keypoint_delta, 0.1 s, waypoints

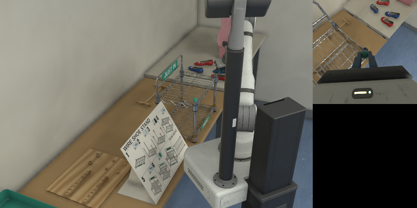R 320 905 1880, -23 75 62, 94 0 34, 19. Base. Camera 1196, -2 51 86, 100 3 0

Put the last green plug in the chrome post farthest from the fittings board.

R499501504505499502491500498 B500500500
